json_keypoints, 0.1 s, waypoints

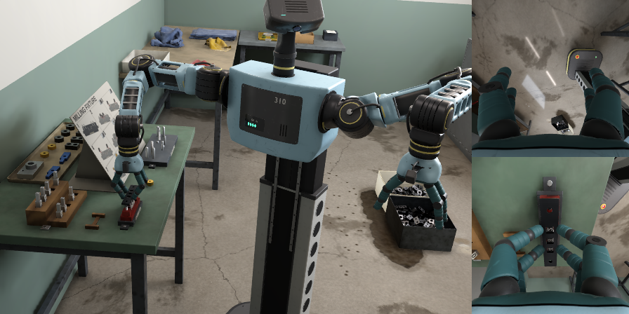R 321 -355 80, 1 1 -100, -50 87 0, 18, tips 19 -17 129, 19 16 130, -19 17 130, -19 -17 130. L 329 472 318, 0 0 -100, 0 -100 0, 112, tips 19 66 131, 19 -66 131, -19 -66 131, -19 66 131. Base. Camera 1369 649 867, -78 -47 -41, -53 84 5
{"right": {"points": [319.8, -356.4, 199.7, 330.4, -371.4, 79.6, 311.7, -338.6, 79.8], "thumb": [18.6, -17.5, 129.3], "index": [18.6, 16.5, 129.9], "middle": [-18.6, 16.5, 130.2], "ring": [-18.6, -17.3, 130.1]}, "left": {"points": [329.2, 472.2, 438.1, 328.9, 406.3, 318.1, 328.9, 538.0, 318.0], "thumb": [18.6, 66.1, 131.0], "index": [18.6, -66.2, 131.0], "middle": [-18.6, -66.2, 131.0], "ring": [-18.6, 66.1, 131.0]}, "base": [0.0, 0.0, 0.000]}

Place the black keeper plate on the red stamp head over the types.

{"right": {"points": [319.8, -356.2, 189.9, 326.8, -364.9, 69.9, 315.3, -344.7, 70.0], "thumb": [18.6, -2.4, 123.3], "index": [18.6, -10.6, 116.0], "middle": [-18.6, -11.6, 115.7], "ring": [-18.6, 11.7, 115.1]}, "left": {"points": [328.9, 472.5, 438.0, 328.7, 406.7, 318.0, 328.8, 538.4, 318.0]}, "base": [0.2, 0.1, 0.000]}
